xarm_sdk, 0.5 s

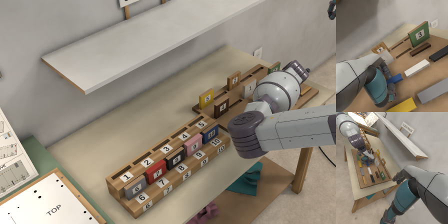R 508 -531 1081, 0 0 -100, 83 55 0, 119, tips 21 -14 152, 30 130 154, 6 130 155. L 648 -130 785, 0 0 -100, -99 12 0, 5, tips 24 -38 133, 27 -74 135, 9 -54 84. Base. Camera 98 1066 1824, 53 -55 -64, -75 -66 -7
right.set_servo_cartesian([507.8, -530.9, 1080.7, 179.7, 0.0, 123.4])
right.set_gripper_position(850)
right.move_thumb(21.3, -13.6, 151.9)
right.move_index(29.9, 129.6, 153.6)
right.move_middle(5.8, 130.3, 154.5)
left.set_servo_cartesian([647.6, -129.9, 785.4, -180.0, 0.1, -96.8])
left.set_gripper_position(37)
left.move_thumb(23.8, -38.3, 132.8)
left.move_index(26.7, -73.9, 135.0)
left.move_middle(8.7, -54.1, 84.3)
base.move(0.0, 0.0, 0.0)

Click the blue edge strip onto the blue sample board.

right.set_servo_cartesian([507.6, -530.9, 1080.7, 179.7, 0.0, 123.4])
right.move_thumb(21.2, -13.5, 151.9)
right.move_index(30.0, 129.5, 153.6)
left.set_servo_cartesian([647.5, -129.5, 801.0, -179.9, 0.1, -96.6])
left.set_gripper_position(0)
left.move_thumb(24.9, -44.3, 130.7)
left.move_index(27.7, -68.0, 132.9)
left.move_middle(8.7, -54.5, 80.1)
